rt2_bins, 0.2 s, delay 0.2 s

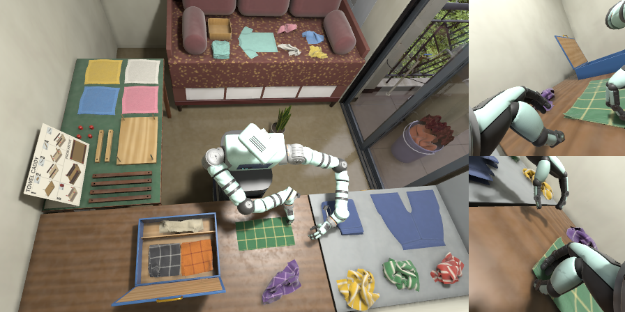R 381 223 13, 2 0 -100, 99 10 2, 19, tips 13 23 104, 18 55 105, 3 54 105. L 487 328 69, 6 -64 -77, -75 48 -46, 44, tips 13 -11 104, 18 -68 105, 3 -68 105. Base. Camera 714 -291 1580, -44 13 -89, 10 99 9

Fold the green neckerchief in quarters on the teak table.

0 129 128 128 128 128 128 255 128 129 128 128 126 128 128 126 128 128 128 128 128 128 128 114 128 128 128 128 128 128 128 128 128 128 128 128
